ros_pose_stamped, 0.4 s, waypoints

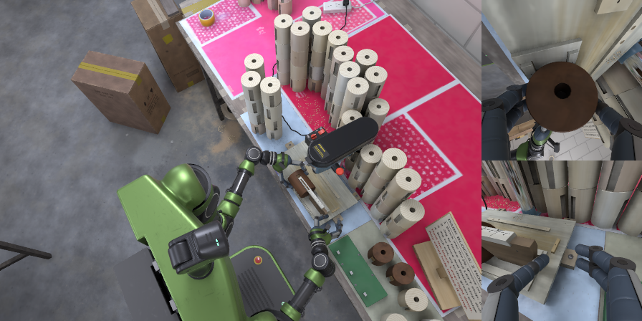R 509 28 802, 80 33 -50, 38 -92 0, 38, tips 0 -27 145, 12 28 146, -12 28 146. L 493 263 808, 30 -72 -62, 91 2 41, 74, tips 0 45 145, 12 -46 147, -12 -46 146. Base. Camera 153 -191 2319, 10 41 -91, 86 -49 -13
right_pose: {position: {x: 0.5086, y: 0.0279, z: 0.8025}, orientation: {x: -0.849, y: -0.169, z: -0.490, w: 0.098}}
right_gripper: {position: 0.0381}
right_thumb: {thumb_x: 0.0000, thumb_y: -0.0272, thumb_z: 0.1450}
right_index: {index_x: 0.0115, index_y: 0.0279, index_z: 0.1462}
right_middle: {middle_x: -0.0115, middle_y: 0.0281, middle_z: 0.1462}
left_pose: {position: {x: 0.4927, y: 0.2628, z: 0.8079}, orientation: {x: 0.688, y: 0.581, z: -0.133, w: 0.414}}
left_gripper: {position: 0.0744}
left_thumb: {thumb_x: 0.0000, thumb_y: 0.0453, thumb_z: 0.1450}
left_index: {index_x: 0.0115, index_y: -0.0464, index_z: 0.1466}
left_middle: {middle_x: -0.0115, middle_y: -0.0459, middle_z: 0.1464}
base: {forward: 0.0000, left: 0.0000, turn_left: 0.000}

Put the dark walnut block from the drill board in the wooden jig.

right_pose: {position: {x: 0.5390, y: 0.0476, z: 0.8018}, orientation: {x: -0.845, y: -0.183, z: -0.491, w: 0.109}}
right_gripper: {position: 0.0400}
right_thumb: {thumb_x: 0.0000, thumb_y: -0.0291, thumb_z: 0.1454}
right_index: {index_x: 0.0115, index_y: 0.0282, index_z: 0.1463}
right_middle: {middle_x: -0.0115, middle_y: 0.0284, middle_z: 0.1463}
left_pose: {position: {x: 0.5217, y: 0.2629, z: 0.8071}, orientation: {x: 0.688, y: 0.578, z: -0.140, w: 0.416}}
left_gripper: {position: 0.0600}
left_thumb: {thumb_x: 0.0000, thumb_y: 0.0130, thumb_z: 0.1383}
left_index: {index_x: 0.0115, index_y: -0.0193, index_z: 0.1426}
left_middle: {middle_x: -0.0115, middle_y: -0.0189, middle_z: 0.1424}
base: {forward: 0.0001, left: 0.0000, turn_left: 0.001}
